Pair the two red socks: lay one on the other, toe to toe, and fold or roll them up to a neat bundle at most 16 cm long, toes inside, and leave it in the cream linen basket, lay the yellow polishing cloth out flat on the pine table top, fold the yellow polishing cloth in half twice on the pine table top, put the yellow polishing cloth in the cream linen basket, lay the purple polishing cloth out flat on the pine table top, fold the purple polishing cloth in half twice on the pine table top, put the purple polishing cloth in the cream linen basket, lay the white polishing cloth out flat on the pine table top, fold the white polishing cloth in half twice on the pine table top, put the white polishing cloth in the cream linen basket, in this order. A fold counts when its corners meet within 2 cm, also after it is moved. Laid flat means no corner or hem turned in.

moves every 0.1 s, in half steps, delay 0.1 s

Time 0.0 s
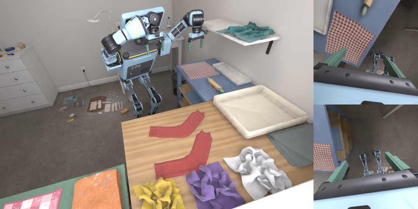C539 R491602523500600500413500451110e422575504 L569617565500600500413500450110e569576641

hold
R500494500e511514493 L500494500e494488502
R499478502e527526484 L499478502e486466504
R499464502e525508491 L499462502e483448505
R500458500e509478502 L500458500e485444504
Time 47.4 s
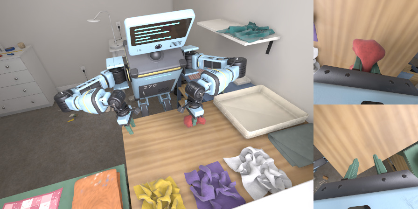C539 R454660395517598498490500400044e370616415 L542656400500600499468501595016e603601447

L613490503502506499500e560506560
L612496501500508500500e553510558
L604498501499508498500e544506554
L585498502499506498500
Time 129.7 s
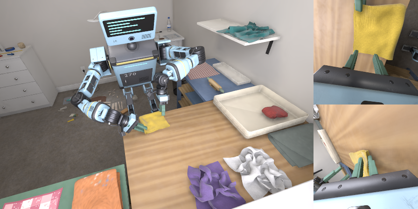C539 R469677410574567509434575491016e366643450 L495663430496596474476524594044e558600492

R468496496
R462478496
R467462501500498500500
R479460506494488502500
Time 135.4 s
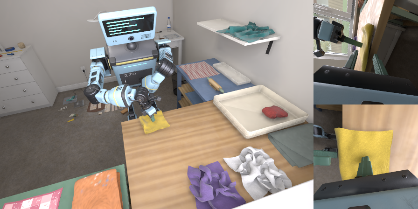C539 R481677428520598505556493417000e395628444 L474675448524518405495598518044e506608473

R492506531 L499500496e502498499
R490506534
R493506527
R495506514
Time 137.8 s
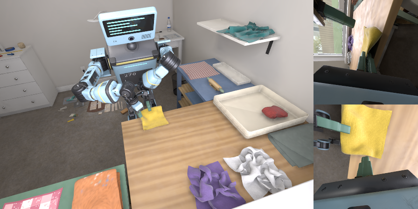C539 R459662424516598509564497424000e378620443 L475670445523536410491593535004e515597475

R448480475501498504500e468482503 L509454495536500509500e565436534
R467490486501506504500 L511450493538500509500
R479494493499508502500 L513448494538500510500
R484496494499510502500 L513446494538500510500
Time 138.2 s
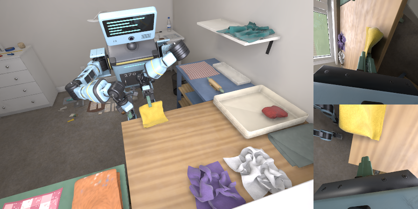C539 R447658419512599511567500425000e371617443 L477660445520560423486580558004e530584482

R484496494499510502500 L513446494536500511500e559490534
R482496495499510502500 L513448494538500509500e557504526
R482496495498510501500 L519448495538500509500e544498525
R482496495498508501500 L528446495536500509500
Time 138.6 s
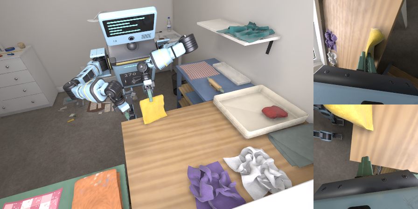C539 R443657418512599509561500421000e368617444 L480648443515581443480559578004e543580490

R484496496501508502500 L554450494531500508500
R491496496501506502500 L583458492524500506500
L603472491514500505500e572528545
R498500501 L609482489e573538547
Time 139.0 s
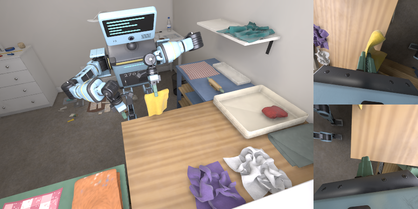C539 R440656417511599508556500417000e365616445 L491637442509592462478539589004e554579497

L611488489502498499500e563530549
R500500500 L611486489e553520552
L609488489e547518552
L611488489e543518551
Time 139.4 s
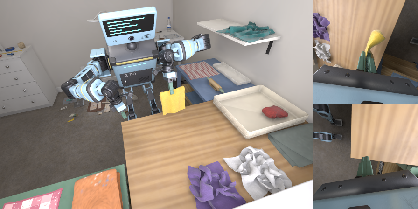C539 R440656417511599508556500417000e365616445 L515633439509593465477536590004e569586508

L609488489502500499500e535516546
L609486489e530516544
L609486489e524514537
L609486489e521514534
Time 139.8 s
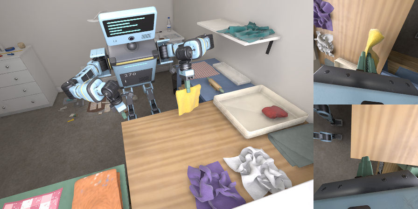C539 R440656417511599508556500417000e365616445 L539631437508593465477536590004e577590519

L609488489502500499500e515512525
L609486489e511510518
L611486489e508506512
L608486487
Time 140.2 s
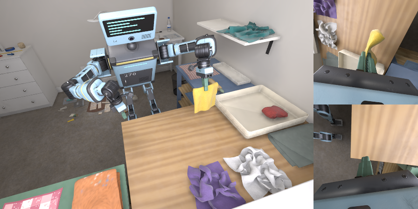C539 R440656417511599508556500417000e365616445 L563628434508594466477535591004e581593524

L609488489
L605486488502500499500
L589488491
L566492492
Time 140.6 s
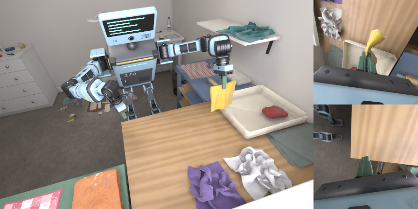C539 R440656417511599508556500417000e365616445 L586625431508594467477534591004e581594524

L534496497
L510498499
hold
hold
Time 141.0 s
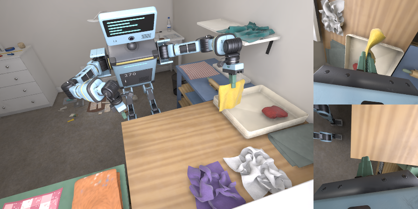C539 R440656417511599508556500417000e365616445 L595624431508594467477534591004e580594522

hold
B503500500
B511500500
B524499500
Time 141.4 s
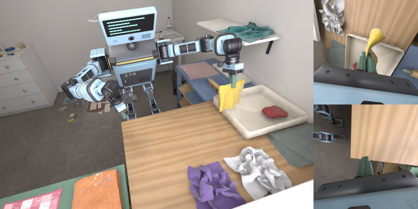C539 R440656417511599508556500417000e365616444 L595624430508594467477534591004e580594521

L500504494 B538499499
B550498499
B557498499
B560498499
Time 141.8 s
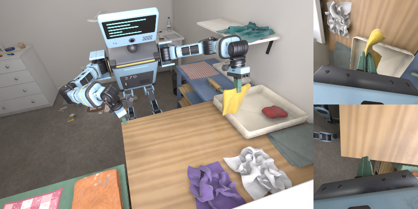C539 R443655402511599508556500417000e368616430 L598623416508594466477535591004e583594507

B560499499
B555499500
B546499500
B535499499
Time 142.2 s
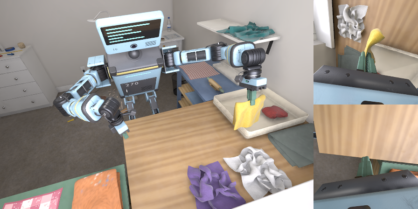C539 R449656377511599508556500417000e374616405 L604624390508594467477534591004e589594481

B522499499
hold
hold
hold
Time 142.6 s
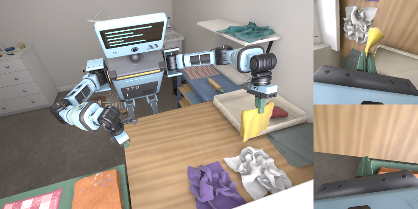C539 R451656366511599508556501417000e376616395 L606624378508594467477534591004e591594471

hold
hold
hold
hold
